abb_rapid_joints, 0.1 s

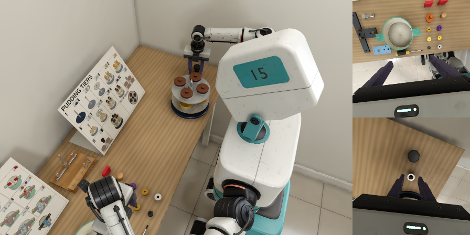R joints 114 78 -121 88 -85 83 -91, 427 -515 52, 0 0 -100, -99 -16 0, 47. L joints 130 75 -98 110 112 -115 40, 346 379 262, 0 0 -100, 0 -100 0, 128. Torso joints 300. Base. Camera 110 541 1123, 22 -55 -80, -92 -38 1
T_ROB_R: MoveAbsJ [113.7,77.6,-121.1,87.9,-84.5,82.6,-90.6], vmax, fine, tool0;
T_ROB_R: g_MoveTo 46.7;
T_ROB_L: MoveAbsJ [130.0,75.1,-97.5,110.5,111.7,-115.2,39.5], vmax, fine, tool0;
T_ROB_L: g_MoveTo 128.0;
Set_torso [299.9];
Set_base [0.0,0.0,0.0];

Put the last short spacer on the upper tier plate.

T_ROB_R: MoveAbsJ [112.6,77.4,-121.3,87.7,-84.6,81.3,-90.6], vmax, fine, tool0;
Set_base [-0.1,0.0,0.0];
